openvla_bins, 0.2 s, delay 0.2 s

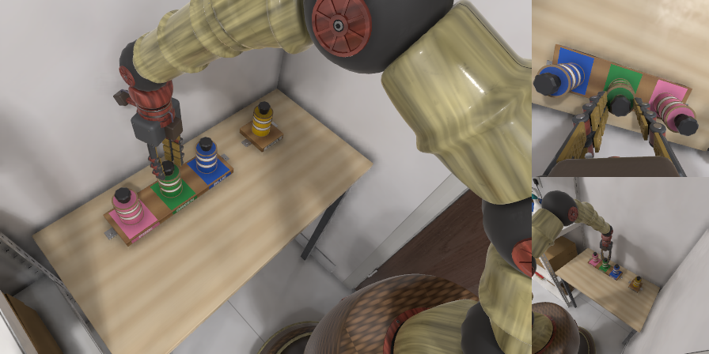R -229 -29 794, -12 56 82, -42 72 -55, 42. Base. Camera 793, 12 -55 -82

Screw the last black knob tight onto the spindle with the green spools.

138 125 113 130 119 114 158 128 128 128
